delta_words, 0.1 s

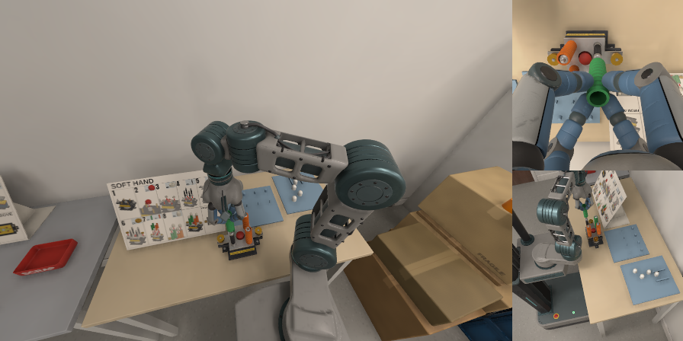R -88 453 305, 0 100 1, -84 -1 54, 18, tips 0 -19 157, 20 0 157, 0 18 157, -17 0 157. Base. Camera 748, 0 67 75, 100 0 0

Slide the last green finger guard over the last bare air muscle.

R down 13 near 1 close 15t500516492i475500486m500475485r525500485
